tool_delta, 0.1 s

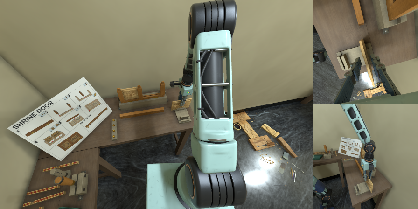R 167 685 541, -2 100 5, -20 -5 98, 32. Base. Camera 793, 0 80 60, 100 0 0

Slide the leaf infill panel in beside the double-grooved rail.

R500500500500500500468 B500500500
